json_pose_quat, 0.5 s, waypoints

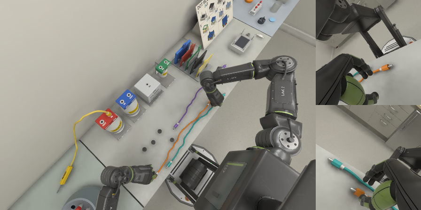R 283 -379 855, 6 -10 -99, -100 -1 -6, 28, tips 15 26 124, 24 68 126, 7 68 125, -10 40 66, -21 39 59. L 328 181 901, 13 -20 -97, 93 37 5, 38, tips 15 -20 124, 23 -73 125, 6 -73 125, -10 -40 66, -21 -39 59. Base. Camera 316 78 1670, 24 -25 -94, -76 -65 -2
{"right": {"position": [0.283, -0.379, 0.855], "rotation": [0.013, 0.707, -0.705, 0.056], "gripper": 0.028, "thumb": [0.015, 0.026, 0.124], "index": [0.024, 0.068, 0.126], "middle": [0.007, 0.068, 0.125], "ring": [-0.010, 0.040, 0.066], "little": [-0.021, 0.039, 0.059]}, "left": {"position": [0.328, 0.181, 0.901], "rotation": [0.110, 0.559, 0.821, -0.047], "gripper": 0.038, "thumb": [0.015, -0.020, 0.124], "index": [0.023, -0.073, 0.125], "middle": [0.006, -0.073, 0.125], "ring": [-0.010, -0.040, 0.066], "little": [-0.021, -0.039, 0.059]}, "base": [0.000, 0.000, 0.000]}

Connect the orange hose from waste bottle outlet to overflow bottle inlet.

{"right": {"position": [0.283, -0.380, 0.855], "middle": [0.006, 0.069, 0.126]}, "left": {"position": [0.276, 0.171, 0.865], "rotation": [-0.003, 0.694, 0.718, 0.055]}}
